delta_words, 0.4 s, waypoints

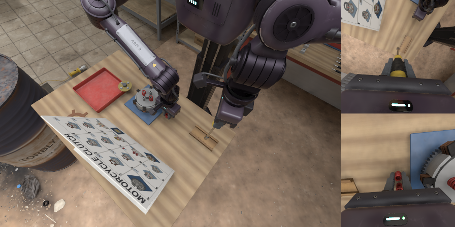R 12 680 356, 0 100 0, -76 0 65, 19. L 158 397 197, 1 100 0, 36 0 93, 29. Base. Camera 1539, 4 88 47, 100 -4 0

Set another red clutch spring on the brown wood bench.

R tipaway 0 open 14 L near 1 tipaway 0 close 29 B500500500
